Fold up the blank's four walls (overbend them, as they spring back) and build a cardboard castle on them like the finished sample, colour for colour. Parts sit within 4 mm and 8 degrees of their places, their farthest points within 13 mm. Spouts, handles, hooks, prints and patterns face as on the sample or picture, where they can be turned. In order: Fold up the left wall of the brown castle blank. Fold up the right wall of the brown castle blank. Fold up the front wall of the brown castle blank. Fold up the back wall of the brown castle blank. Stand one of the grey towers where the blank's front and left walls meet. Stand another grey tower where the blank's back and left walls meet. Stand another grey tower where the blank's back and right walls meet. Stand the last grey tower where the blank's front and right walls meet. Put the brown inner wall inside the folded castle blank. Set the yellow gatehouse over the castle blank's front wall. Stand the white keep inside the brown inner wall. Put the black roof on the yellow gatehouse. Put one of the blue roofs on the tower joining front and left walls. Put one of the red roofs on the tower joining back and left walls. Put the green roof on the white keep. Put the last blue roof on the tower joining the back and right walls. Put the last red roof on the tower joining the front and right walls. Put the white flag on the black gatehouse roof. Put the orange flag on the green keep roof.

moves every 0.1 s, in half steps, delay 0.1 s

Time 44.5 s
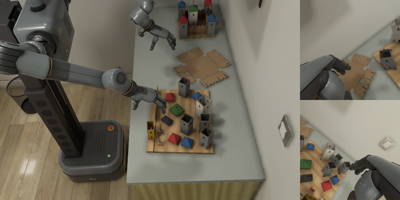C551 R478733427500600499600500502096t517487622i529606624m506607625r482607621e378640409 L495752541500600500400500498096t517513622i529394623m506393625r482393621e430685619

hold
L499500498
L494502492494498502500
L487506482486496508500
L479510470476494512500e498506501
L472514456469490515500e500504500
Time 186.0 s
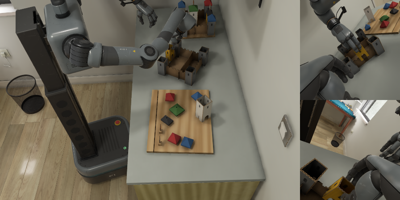C551 R506779572499600501413499550027t517525623i525569624m506568624r486543556e477723493 L473764614500600500415500552045t517484623i526422624m506422624r485422621e371691654

R500536500t500509498
R500536500
R500534500
R500530500
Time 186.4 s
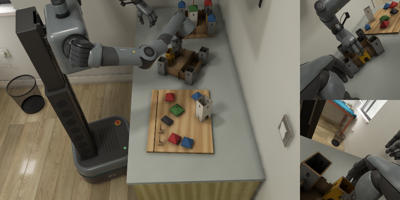C551 R506787572499600501413499550027t517525623i525569624m506568624r486543556e475726496 L473764614500600500415500552045t517484623i526422624m506422624r485422621e371691654

R499522498
R499520498
R502520499
R503518498
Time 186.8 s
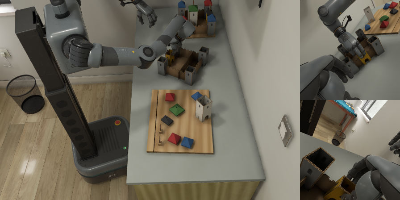C551 R505791572499600502413499550027t516525623i525568624m506568624r486543556e474727497 L472764613500600500415500552045t517484623i526422624m506422624r485422621e371691654

R502514499
hold
hold
hold
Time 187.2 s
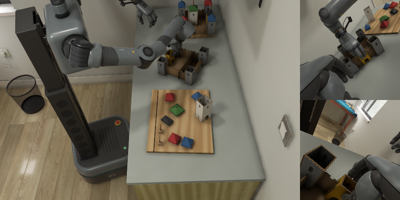C551 R506792572500600502413499550027t516525623i525568624m506568624r486543556e474727497 L472764613500600500415500552045t517484623i526422624m506422624r485422621e371691654

R503502500
hold
hold
R500502500
R500500500
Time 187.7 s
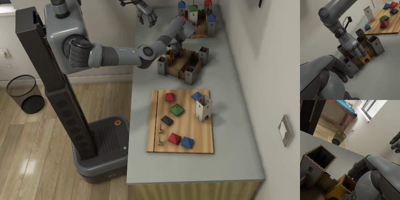C551 R506791572499600501413499550027t516525623i525568624m506568624r486543556e474727497 L473764613500600500415500552045t517484623i526422624m506422624r485422621e371691654

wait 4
R500500500
hold
hold
hold
Rt501505499i500497499m500498499
Rt500501500i500499500m500499500
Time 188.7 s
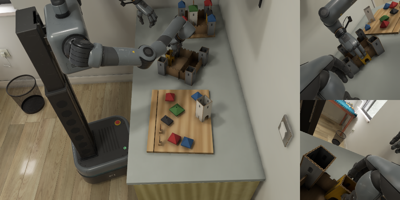C551 R506791572499600501413499550027t516525623i525569624m506568624r486543556e474727497 L473764614500600500415500552045t517484623i526422624m506422624r485422621e371691654

Rt500499500i500501500m500501500
Rt500499500i500502500m500502500
Rt500499500i500502500m500502500
Rt500498500i500503500m500503500
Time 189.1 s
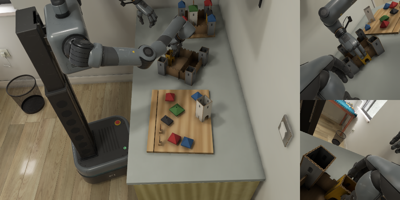C551 R506791572499600501413499550031t516523623i526571624m506570624r486543556e474727497 L473764614500600500415500552045t517484623i526422624m506422624r485422621e371691654

Rt500493500i501506500m500506500r500499503
Rm500506500r500498506
Rr500498507
Rr500499506
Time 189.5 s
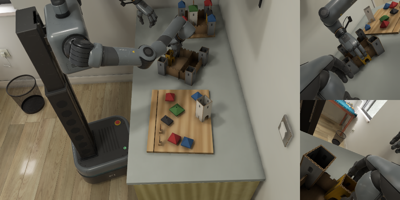C551 R506791572499600501413499550044t516516623i526577624m506577624r487541562e474727497 L473764614500600500415500552045t517484623i526422624m506422624r485422621e371691654

R500498500t501498500i500502500m500502500r500499505
R500492497i500502500
R503478493
R504458485502502499500
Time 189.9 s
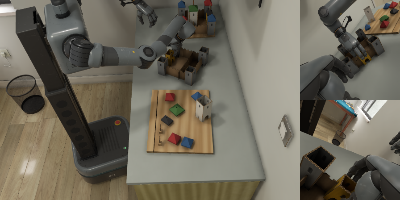C551 R506790572499600501413499550047t517515623i526578624m506579624r487540566e474727497 L473764614500600500415500552045t517484623i526422624m506422624r485422621e371691654

R508442473502504499500t500496500i500505500m500504500
R516440450502506499500t500490500i501510500m500510500
R524448427503508498500t500488500i501512500m500512500
R531464408504512495500
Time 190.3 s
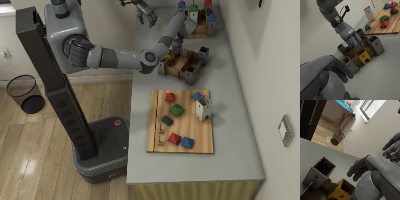C551 R508779564501600503415499553061t517508623i527586625m506585624r487540566e477725486 L473764614500600500415500552045t517484623i526422624m506422624r485422621e371691654

R535478397504512495500e501496400
R534486395503512498500e494492407
R535486397503514498500e488492413
R535486397504514495500e483492417
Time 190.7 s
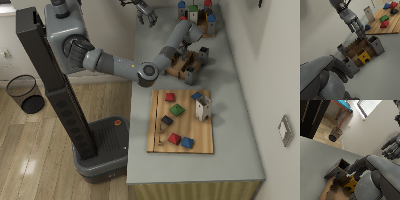C551 R515774543505600505420501560073t517502623i528591625m506591624r487540566e477725465 L473764613500600500415500552045t517484623i526422624m506422624r485422621e371691654

R535486397504512495500e481490423
R534486395504512495500e477490428
R536488394502514496500e477486436
R535488397503514498500e476482441
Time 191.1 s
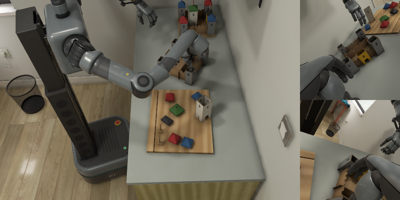C551 R523771520510599508427502568073t517502623i528591625m506591624r487540566e472723448 L473764613500600500415500552045t517484623i526422624m506422624r485422621e371691654

R537486396505512497500
R535486397505512497500
R535486397504514495500
R535486397504514495500
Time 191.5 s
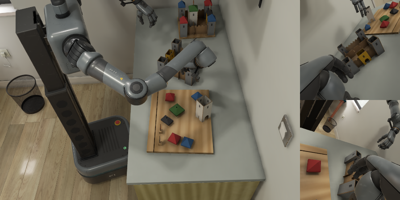C551 R531767495514598510435501576073t517502623i528591625m506591624r487540566e466718434 L473764614500600500415500552045t517484623i526422624m506422624r485422621e371691654

R534486395505512497500
R535488397505512497500e486480476
R535488400504512495500e492478481
R530490413502512496500
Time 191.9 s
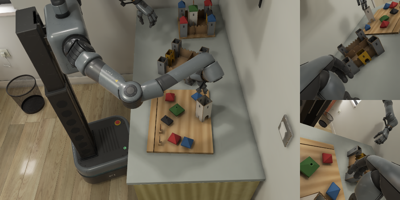C551 R539764473519597513442500582073t517502623i528591625m506591624r487540566e462714429 L473764613500600500415500552045t517484623i526422624m506422624r485422621e371691654

R522498433502508499500
R512508462502504499500
R505512487
hold
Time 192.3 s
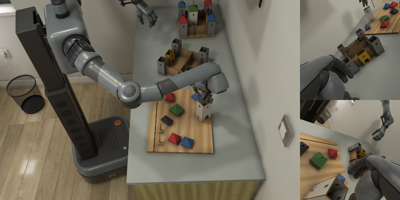C551 R542765464520597514445499584073t517502623i528591625m506591624r487540566e462714429 L473764613500600500415500552045t517484623i526422624m506422624r485422621e371691654

hold
hold
R500500500
R501504502
R501510502500502500500
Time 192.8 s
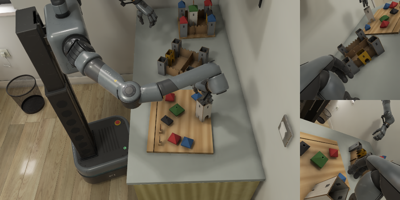C551 R542765464520597513445500584073t517502623i528591625m506591624r487540566e462714429 L473764614500600500415500552045t517484623i526422624m506422624r485422621e371691654

R501518502t500502500i500498500m500498500
R501530502498502501500
R501538502
R500538500
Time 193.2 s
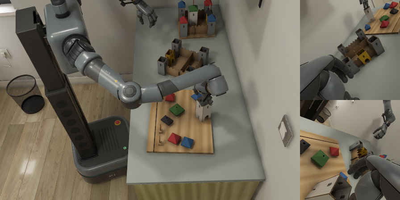C551 R542770464520597512447500585070t517503623i528590625m506590624r487540566e463717430 L473764613500600500415500552045t517484623i526422624m506422624r485422621e371691654

R500534500t500504500i500496500m500496500
R500526500t500506500i500497500m500498500
R500516500t500503500
R499508498i500499500m500499500
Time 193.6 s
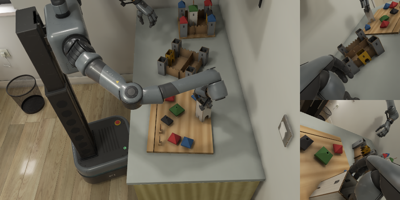C551 R542777464520597512447500585063t517508623i527587624m506587624r487540566e463719431 L473764613500600500415500552045t517484623i526422624m506422624r485422621e371691654

hold
hold
hold
Rt500505500i500495500m500496500
Rt500506500i499494500m500495500
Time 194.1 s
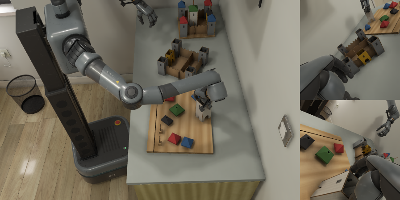C551 R542778464520597512447500585062t517508623i527586624m506587624r487540566e463719431 L473764613500600500415500552045t517484623i526422624m506422624r485422621e371691654

Rm500495500
Rt500505500i500495500m500495500
Rt500500501i500499500m500500501
Rt500505500i500498500m500499500
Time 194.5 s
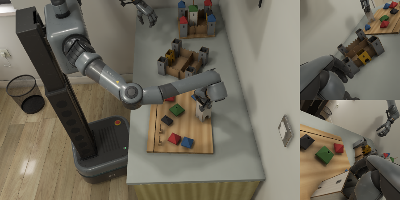C551 R542778464520597512447500585053t517512623i527581625m506581624r487540566e463719431 L473764613500600500415500552045t517484623i526422624m506422624r485422621e371691654

Rt500509500i500497500m500497500r500500497
Rt501511499i500496500m500496499
R500498500i500495500r500500497
R500492500t501510499i499493500m500494499r500500497
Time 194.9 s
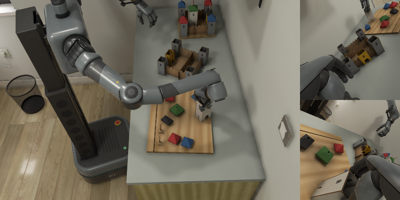C551 R542778464520597512447500585051t517514624i527581625m506581625r487540564e463719431 L473764613500600500415500552045t517484623i526422624m506422624r485422621e371691654

R500484500m500494499r500500497
R498476501t500510499m500494499r500500497
R498474501r500500497
R500478500
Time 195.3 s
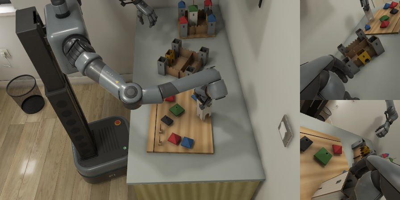C551 R542773464520597512447500585048t517515624i526579625m506580624r487540560e462718430 L473764613500600500415500552045t517484623i526422624m506422624r485422621e371691654

R502486499
R500494500t501510499r500501498
R500498500
hold
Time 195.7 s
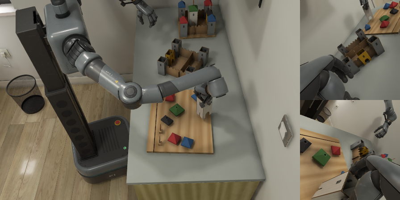C551 R542771464520597512447500585048t516515623i526579625m506580624r487541558e463717430 L473764613500600500415500552045t517484623i526422624m506422624r485422621e371691654

Rt502510499r500502499
R500496500
R498488501
R498474504
R498456511500498500500e501478494
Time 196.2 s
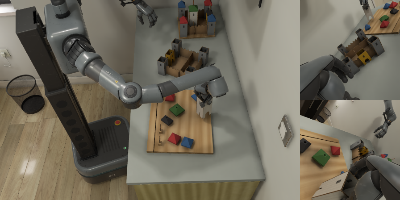C551 R542770464520597512447500585048t517515623i526579625m506579624r486543556e462717430 L473764613500600500415500552045t517484623i526422624m506422624r485422621e371691654

R497444527500496500500
R492442552500492500500
R487452575500490500500
R485466594500488500500
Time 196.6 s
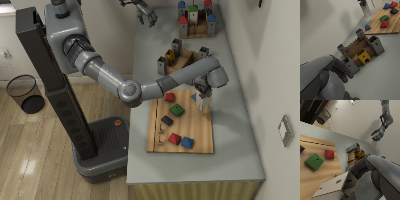C551 R541760470519597513444500583048t517515623i526579625m506579624r486543556e463713429 L473764613500600500415500552045t517484623i526422624m506422624r485422621e371691654

R485476601498486501500
R485480604500484503500
R483480602501484502500e529500541
R485480604500486500500
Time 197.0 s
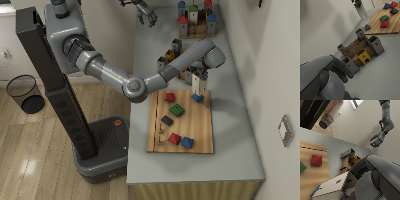C551 R538753494517598514435500576048t517515623i526579625m506579624r486543556e470713438 L473764614500600500415500552045t517484623i526422624m506422624r485422621e371691654

R485478604500486500500
R483478602500486500500
R485480601500486500500
R485480604500486500500
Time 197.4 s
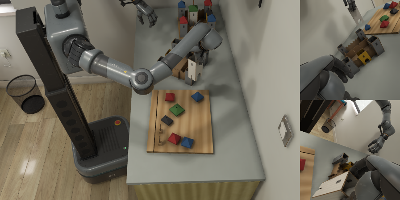C551 R535749513515598515428500569048t517515623i526579625m506579624r486543556e474714446 L473764613500600500415500552045t517484623i526422624m506422624r485422621e371691654

R485480604500486500500e526488572
R483482602500486500500t500510499i500495499e523486574
R484488599500486500500e519488579
R486502595501486502500e513490581
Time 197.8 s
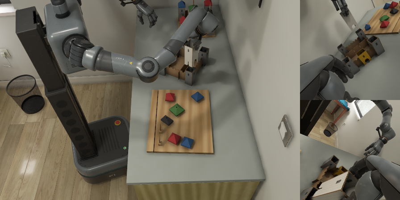C551 R532745535513598516421500561048t517515623i526579625m506579624r486543556e480712462 L473764614500600500415500552045t517484623i526422624m506422624r485422621e371691654

R488520584500488500500
R490544566500490500500
R493558546
R497562527502496499500
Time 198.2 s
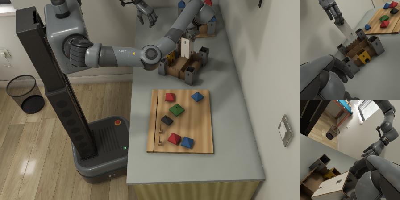C551 R530751555511598517415500553048t517515623i526579625m506579624r486543556e482712480 L473764614500600500415500552045t517484623i526422624m506422624r485422621e371691654

R498558511
R499540506
R500524500
hold
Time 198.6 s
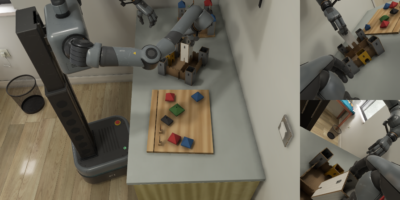C551 R529762558511598518415500552048t517515623i526579625m506579624r486543556e481716483 L473764613500600500415500552045t517484623i526422624m506422624r485422621e371691654

hold
R500498500
hold
R500502500
R500506500502500499500
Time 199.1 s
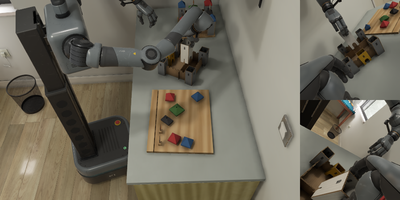C551 R529763557511598518415500552048t517515623i526579625m506579624r486543556e481716483 L473764614500600500415500552045t517484623i526422624m506422624r485422621e371691654

R498512501
R499516498500498497500
R499520498
R500522500
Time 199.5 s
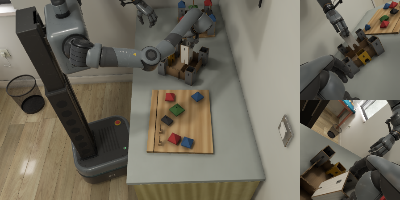C551 R529765557512598519414501551048t517515623i526579625m506579624r486543556e480718482 L473764614500600500415500552045t517484623i526422624m506422624r485422621e371691654

R498524501
R500530500
R502536499
R502542499
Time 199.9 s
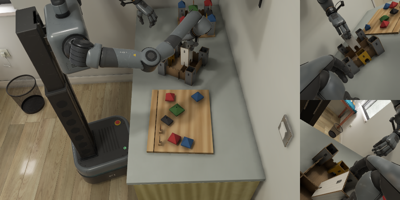C551 R529770558512597519414501551048t516515623i526579625m506579624r486543556e480719483 L473764614500600500415500552045t517484623i526422624m506422624r485422621e371691654

R500542500m500497500
R500538500
R499530498
R499522498
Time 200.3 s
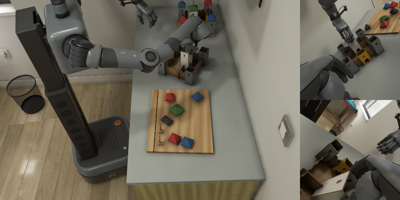C551 R529777558512597519414501551048t516515623i526579624m506580625r486543556e479722485 L473764614500600500415500552045t517484623i526422624m506422624r485422621e371691654

R500516500
R500514500
R500512500
hold
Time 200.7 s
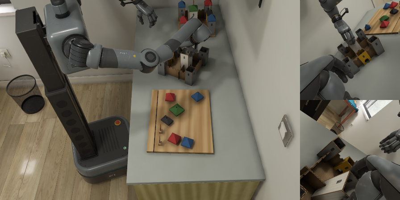C551 R529781558512597519414501551048t516515623i526579624m506580625r486543556e478723485 L473764613500600500415500552045t517484623i526422624m506422624r485422621e371691654

hold
R500500500
hold
Rt502510499m500496500
hold
R500500500
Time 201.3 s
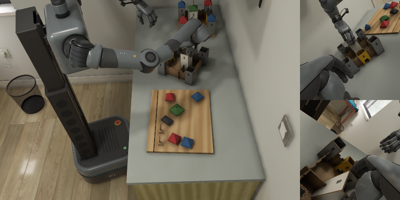C551 R529781558512597518414501551048t517515623i526579625m506580625r486543556e478723485 L473764613500600500415500552045t517484623i526422624m506422624r485422621e371691654

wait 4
R500500500
hold
hold
hold
Rt501507500i500497500m500497500
Rt500502500i500499500m500499500
Rt500499500i500501500m500501500
Rt500499500i500501500m500502500
Rt500498500i500502500m500502500
Rt500498500i500502500m500503500
Rt500493500i501507500m500506500r500499502
Rt500493500i501507500m500507500r500498506
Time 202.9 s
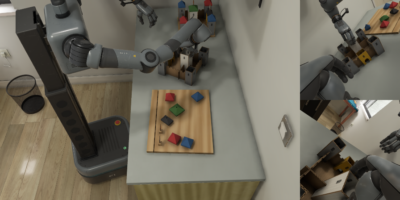C551 R529781558512598518414501551054t517512624i527582625m506582625r486543556e478723485 L473764614500600500415500552045t517484623i526422624m506422624r485422621e371691654

Rm500504499r500497507
Rr500499506
R500498500t500498500i500502500m500502500r500500504
R499492498m500502500r500500503
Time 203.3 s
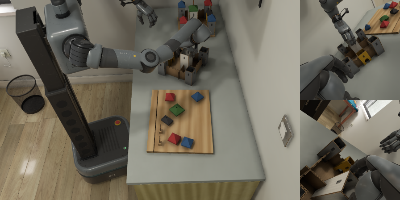C551 R529781558512598518414501551067t517505624i527589625m506588624r487540564e478723486 L473764614500600500415500552045t517484623i526422624m506422624r485422621e371691654

R498480497r500500502
R496462491
R492450479501502502500t500498500i500501500m500502500
R486452456500504503500
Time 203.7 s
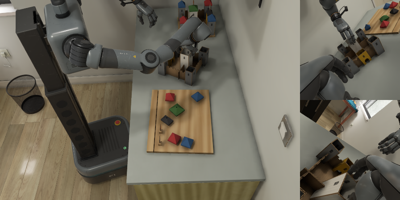C551 R528775556512597519414501552070t517504624i528590625m506590625r487540566e479722480 L473764614500600500415500552045t517484623i526422624m506422624r485422621e371691654

R480466433495504503500i500501500m500501500
R475488415495506503500
R470506404496506505500
R466516399495506506500e474510403
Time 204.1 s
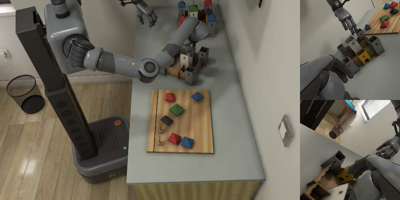C551 R524769544511598516416501554073t516502624i528591625m506592625r487540566e478724467 L473764614500600500415500552045t517484623i526422624m506422624r485422621e371691654

R467516401495506506500e470502409
R469518400495506506500
R469518400495506506500
R468518402495506506500
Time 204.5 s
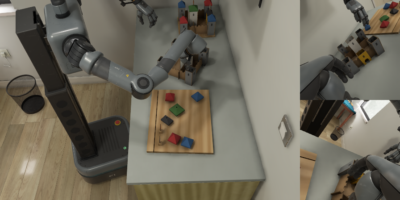C551 R517773522509599512419500558073t517502624i528591625m506592625r487540566e471725447 L473764613500600500415500552045t517484623i526422624m506422624r485422621e371691654

R469518400493506505500
R469518400493506505500
R468518402493506505500
R468518402495506506500e453470440
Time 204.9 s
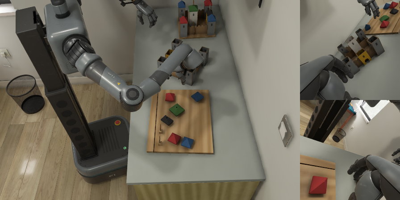C551 R510776501506600508422500562073t517502624i528591625m506592625r487540566e461724431 L473764613500600500415500552045t517484623i526422624m506422624r485422621e371691654

R468518402495506506500
R470518401493508505500
R467520401493508505500
R468518402493506505500
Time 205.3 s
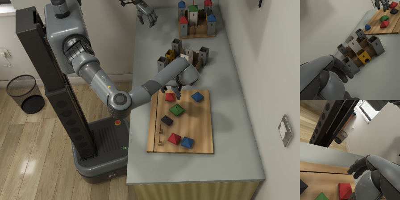C551 R502781477503600503426500567073t517502624i528591625m506592625r487540566e447715416 L473764614500600500415500552045t517484623i526422624m506422624r485422621e371691654

R471520410495504503500
R479530432495504503500
R486536456
R493534480
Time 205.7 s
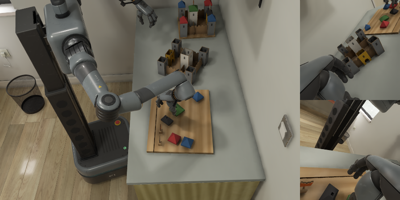C551 R496786460500600500428500569073t517502624i528591625m506592625r487540566e441711411 L473764613500600500415500552045t517484623i526422624m506422624r485422621e371691654

R498524494
R500512500
hold
hold
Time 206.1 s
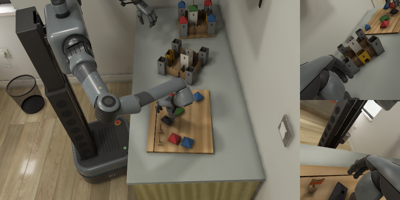C551 R495790458500600499428500569073t517502624i528591625m506592625r487540566e441712412 L473764614500600500415500552045t517484623i526422624m506422624r485422621e371691654

R500506500500502500500
R502516499t500502500i500498500m500498500
R502528499t500503500
R502536499t500507500i500496500m500496500r500500498e507518507
